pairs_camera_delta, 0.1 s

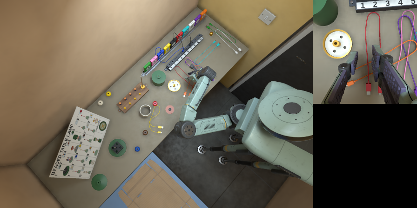R 231 -193 1406, -31 -6 95, 74 -64 20, 27. Base. Camera 1440, 1 -23 -97

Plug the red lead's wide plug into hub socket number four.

position x=+23 y=+24 z=+8 rotation rx=-7.0 ry=+6.8 rz=-1.7 | base forward=+0 left=+0 turn_left=+0.0
